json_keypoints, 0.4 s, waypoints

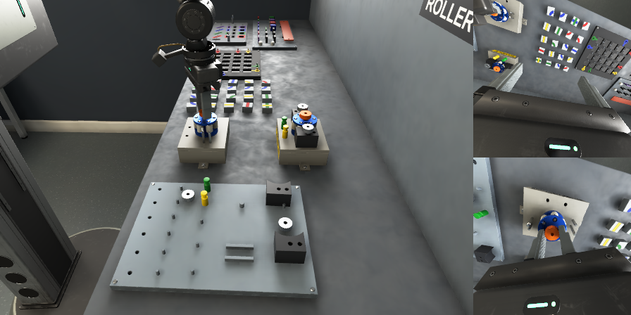R 513 -4 93, 0 0 -100, -35 94 0, 26. L 590 229 332, 0 0 -100, 0 100 0, 110. Base. Camera 573 -645 449, 2 79 -62, 100 -3 -2
{"right": {"points": [513.4, -4.5, 212.7, 521.4, -26.0, 92.6, 505.1, 17.4, 92.7]}, "left": {"points": [589.9, 229.3, 452.0, 589.9, 294.3, 332.0, 589.9, 164.3, 332.0]}, "base": [0.0, 0.0, 0.000]}

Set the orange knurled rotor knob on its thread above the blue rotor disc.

{"right": {"points": [513.6, -4.4, 211.5, 524.4, -32.9, 91.4, 502.4, 24.4, 91.6]}, "left": {"points": [590.2, 229.2, 451.8, 590.2, 294.2, 331.8, 590.2, 164.2, 331.8]}, "base": [0.1, 0.0, 0.000]}
